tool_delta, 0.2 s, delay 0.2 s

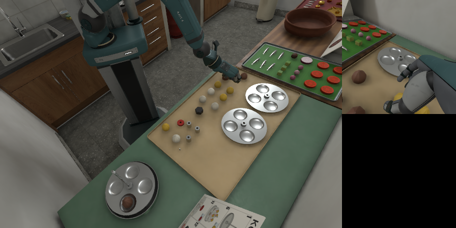R 218 634 672, 27 92 29, 74 -1 -67, 32, tips 15 15 124, 15 80 125, 6 43 74. Camera 705, -11 79 60, 99 14 0

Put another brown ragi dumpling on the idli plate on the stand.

R571456534506503489501t500500500i500500500m500500500
